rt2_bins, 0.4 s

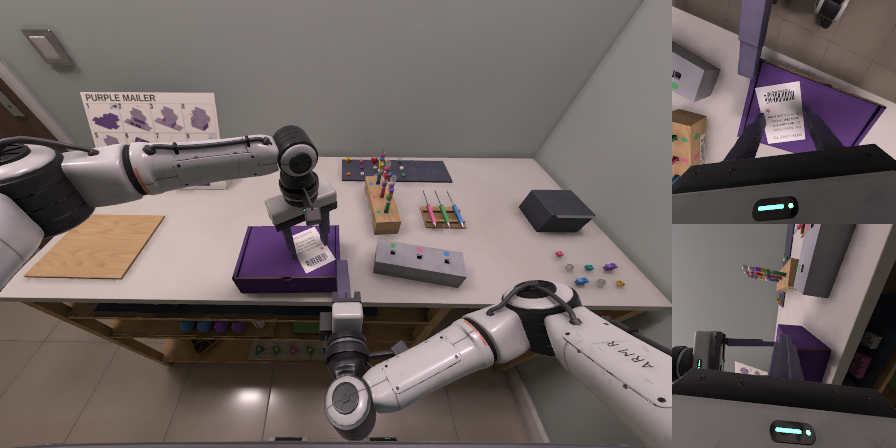R 432 -13 867, 98 3 -21, -21 1 -98, 0. L 491 65 866, 4 0 -100, -49 87 -2, 70. Base. Head 0 48. Camera 146 0 1326, 67 0 -74, 0 -100 0

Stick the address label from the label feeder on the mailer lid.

0 128 128 128 128 128 128 254 112 112 138 127 126 130 201 128 128 128 128 128
